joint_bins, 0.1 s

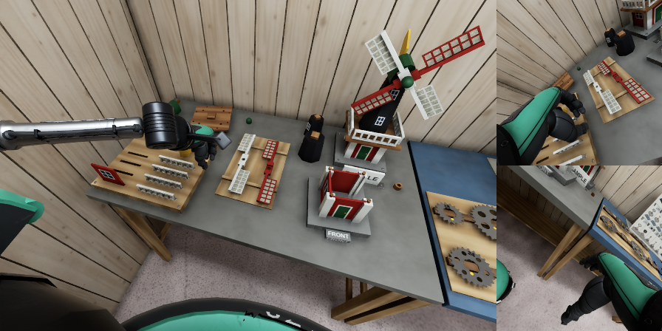R joints -48 -1 46 108 69 -50 -64, 115 -449 797, 1 1 -100, 100 0 1, 96, tips 15 -12 123, 21 106 124, 4 106 125, -13 107 122, -28 104 102. L joints 64 76 -82 131 38 -65 70, 414 242 1027, 0 2 -100, -100 -6 -1, 17, tips 15 -31 124, 23 -63 126, 7 -63 126, -10 -40 66, -21 -39 60. Torso joints 399. Base. Head 17 49. Camera 79 23 1454, 62 19 -76, 30 -96 0

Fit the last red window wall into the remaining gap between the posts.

128 128 128 128 128 128 128 255 128 128 128 128 128 128 128 128 128 128 128 128 128 128 128 126 142 129 125 136 142 115 45 128 128 128 128 128 128 128 128 128 128 128 128 128 128 128 128 128 128 128 128 128
